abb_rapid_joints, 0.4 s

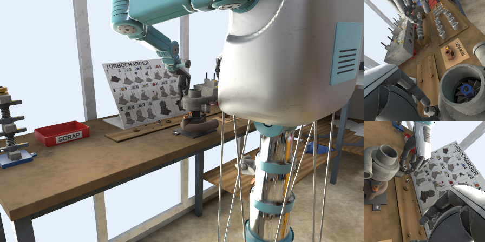R joints 22 52 -27 123 60 -70 -2, 398 -215 202, 0 0 -100, 70 72 0, 17, tips 15 25 124, 16 69 126, 6 44 74. L joints 82 23 -108 91 76 -32 5, 445 -6 141, 0 1 -100, -35 94 1, 10, tips 16 -29 124, 16 -65 126, 6 -43 74. Torso joints 455. Base. Camera -438 827 406, 70 -65 -30, -68 -73 0
T_ROB_R: MoveAbsJ [22.1,52.3,-27.0,123.5,59.5,-69.8,-1.7], vmax, fine, tool0;
T_ROB_R: g_MoveTo 16.8;
T_ROB_R: Set_thumb [14.8,24.6,124.5];
T_ROB_R: Set_index [15.7,69.3,125.6];
T_ROB_R: Set_middle [6.1,43.5,74.3];
T_ROB_L: MoveAbsJ [82.0,22.6,-108.4,91.2,75.9,-31.6,5.2], vmax, fine, tool0;
T_ROB_L: g_MoveTo 9.7;
T_ROB_L: Set_thumb [15.5,-29.2,123.9];
T_ROB_L: Set_index [15.5,-64.7,125.6];
T_ROB_L: Set_middle [6.3,-43.1,73.9];
Set_torso [455.2];
Set_base [0.0,0.0,0.0];

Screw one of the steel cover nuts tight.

T_ROB_R: MoveAbsJ [22.1,52.3,-27.0,123.6,59.5,-69.9,-1.6], vmax, fine, tool0;
T_ROB_R: Set_thumb [14.6,24.4,124.5];
T_ROB_R: Set_index [15.7,69.0,125.6];
T_ROB_R: Set_middle [6.1,43.6,74.5];
T_ROB_L: MoveAbsJ [78.2,24.0,-103.8,95.1,58.9,-37.6,25.9], vmax, fine, tool0;
T_ROB_L: g_MoveTo 3.0;
T_ROB_L: Set_thumb [14.6,-33.2,124.9];
T_ROB_L: Set_index [15.5,-58.7,125.6];
T_ROB_L: Set_middle [6.2,-43.2,74.1];
